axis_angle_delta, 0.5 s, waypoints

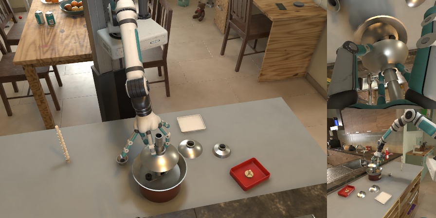R 713 -191 223, 30 5 -95, 93 19 30, 79, tips 0 -47 147, 113 -37 129, 28 38 147, -28 38 147, -113 -37 129. Base. Camera 1384 -542 1096, -64 38 -67, 51 86 0

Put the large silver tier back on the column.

position: 0.0 0.0 -0.6; gripper: 6.4; index: 0.0 0.0 0.1; middle: -1.2 -0.2 -0.1; ring: 1.1 -0.3 -0.2; little: 0.0 0.1 0.0
base: 0.0 0.0 0.0
